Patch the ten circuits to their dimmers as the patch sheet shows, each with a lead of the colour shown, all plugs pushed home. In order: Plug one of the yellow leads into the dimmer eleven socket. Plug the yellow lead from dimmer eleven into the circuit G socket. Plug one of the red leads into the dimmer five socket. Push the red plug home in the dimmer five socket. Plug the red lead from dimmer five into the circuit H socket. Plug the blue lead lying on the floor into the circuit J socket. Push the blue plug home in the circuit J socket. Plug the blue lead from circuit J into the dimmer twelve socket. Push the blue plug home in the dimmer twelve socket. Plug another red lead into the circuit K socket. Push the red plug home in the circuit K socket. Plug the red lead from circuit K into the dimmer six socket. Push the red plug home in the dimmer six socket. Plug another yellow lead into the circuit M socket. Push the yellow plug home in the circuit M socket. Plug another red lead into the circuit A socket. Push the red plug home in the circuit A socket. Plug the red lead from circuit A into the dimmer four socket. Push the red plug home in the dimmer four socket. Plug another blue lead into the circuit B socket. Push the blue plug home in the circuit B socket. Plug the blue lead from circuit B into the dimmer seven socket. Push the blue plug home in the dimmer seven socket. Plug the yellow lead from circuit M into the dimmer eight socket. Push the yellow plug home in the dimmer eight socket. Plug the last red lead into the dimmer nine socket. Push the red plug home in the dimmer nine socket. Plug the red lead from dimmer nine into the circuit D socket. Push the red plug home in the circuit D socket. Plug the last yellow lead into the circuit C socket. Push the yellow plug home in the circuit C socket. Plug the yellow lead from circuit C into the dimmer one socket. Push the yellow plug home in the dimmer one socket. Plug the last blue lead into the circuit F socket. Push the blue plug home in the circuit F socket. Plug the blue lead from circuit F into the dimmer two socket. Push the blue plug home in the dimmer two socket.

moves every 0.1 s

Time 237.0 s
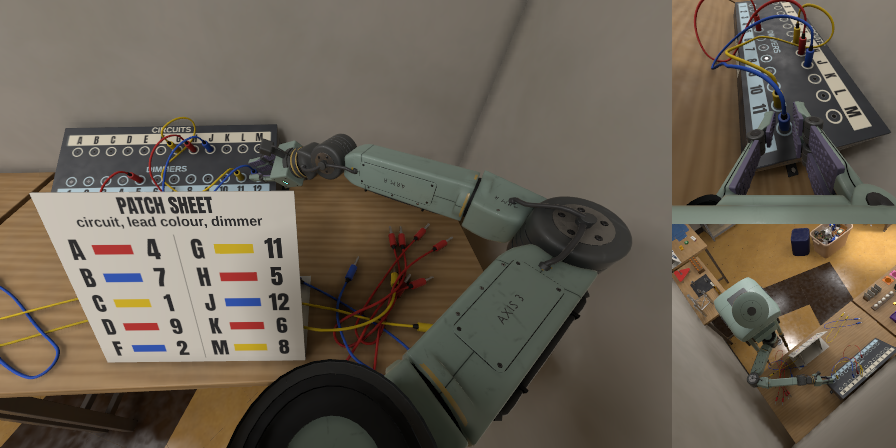C547 R451592384423545545522452585022e569562301 E498547

R494486493e497482498
R494486494e498485498
R494487494e498489499
R496492496e499493499
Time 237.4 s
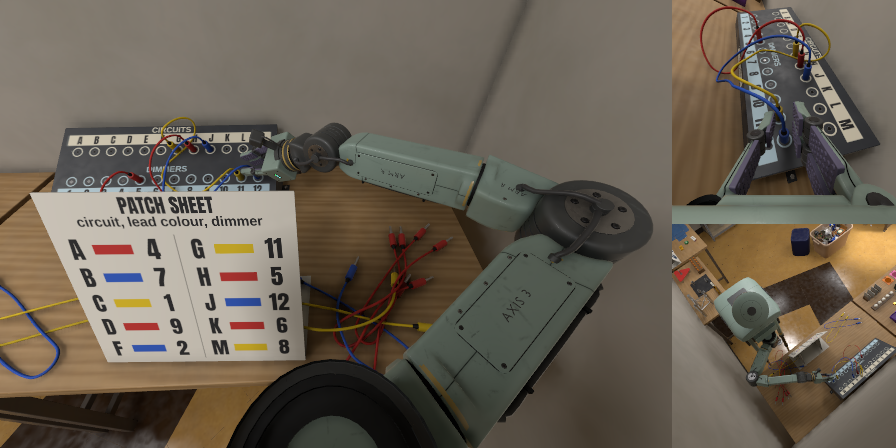C547 R449586381423545545522452585022e568555300 E498547

hold
hold
R500500500500500500488
hold
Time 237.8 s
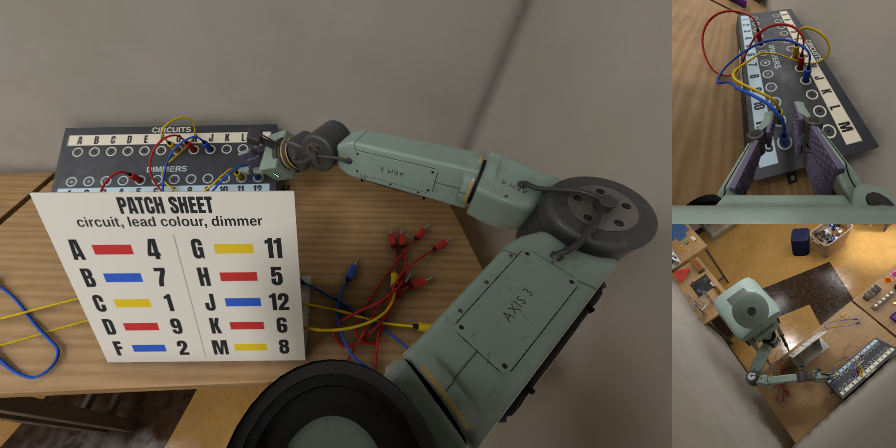C547 R448585381423545545522452585021e568554300 E498547

hold
hold
hold
hold
R500501501
